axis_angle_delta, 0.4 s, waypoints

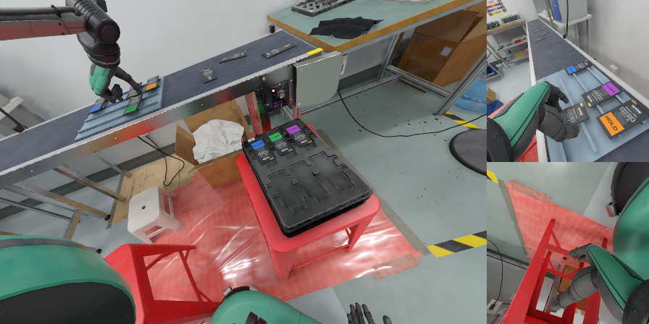R 315 -164 330, 92 38 10, 5 14 -99, 96, tips 15 -12 123, 21 106 124, 4 106 125, -13 107 122, -28 104 102. L 555 623 796, 33 24 -91, 58 -81 -1, 34, tips 15 -13 124, 14 -80 126, 6 -43 74, -10 -40 66, -22 -39 59. Base. Head 28 26. Camera 295 40 982, 46 42 -78, 41 -88 -24

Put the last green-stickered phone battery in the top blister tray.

right thumb: 0.0 0.0 0.0; index: 0.0 0.0 0.0; ring: 0.0 0.0 0.0
left position: -0.2 0.3 -1.7; rotation: 0.33 0.09 0.94 1.6; gripper: 3.4; thumb: 0.0 0.0 0.0; index: 0.0 0.0 0.0; middle: 0.0 0.0 0.0; ring: 0.0 0.0 0.0; little: 0.0 0.0 0.0
base: 0.0 0.0 0.0
